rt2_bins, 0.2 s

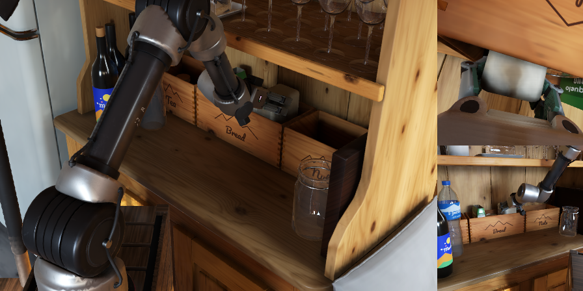R 641 613 156, 61 63 -48, -72 70 0, 80. Camera 509 -822 868, -1 86 -51, 100 1 0

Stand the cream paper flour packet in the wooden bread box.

0 128 128 128 128 128 128 50
